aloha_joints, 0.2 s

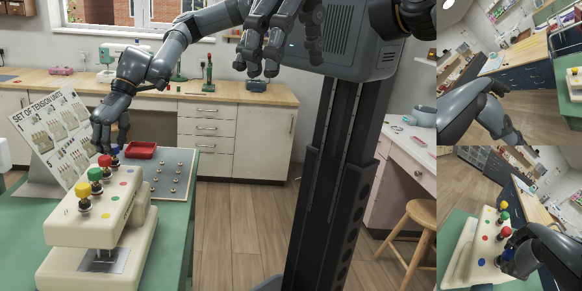R joints 29 67 -52 111 43 -44 35, 575 -227 248, 0 -1 -100, 92 39 0, 21, tips 17 29 123, 25 67 124, 6 66 125, -13 41 58. L joints 37 67 -12 127 61 -95 48, 549 257 542, 0 0 -100, -100 0 0, 96, tips 17 13 122, 29 -106 123, 6 -107 125, -18 -107 121. Torso joints 866. Camera 857 515 597, -59 -70 -40, -78 62 6
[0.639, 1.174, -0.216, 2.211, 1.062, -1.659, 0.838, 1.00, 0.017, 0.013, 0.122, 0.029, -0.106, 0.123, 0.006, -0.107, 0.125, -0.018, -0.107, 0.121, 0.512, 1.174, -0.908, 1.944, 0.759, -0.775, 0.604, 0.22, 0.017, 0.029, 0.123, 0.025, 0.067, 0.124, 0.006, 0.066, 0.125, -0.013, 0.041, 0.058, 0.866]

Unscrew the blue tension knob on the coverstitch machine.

[0.634, 1.176, -0.212, 2.213, 1.063, -1.658, 0.838, 1.00, 0.017, 0.013, 0.122, 0.029, -0.106, 0.123, 0.006, -0.107, 0.125, -0.018, -0.107, 0.121, 0.650, 1.243, -0.998, 1.885, 1.214, -0.649, 0.051, 0.07, 0.018, 0.043, 0.119, 0.024, 0.060, 0.122, 0.006, 0.058, 0.122, -0.013, 0.041, 0.058, 0.866]
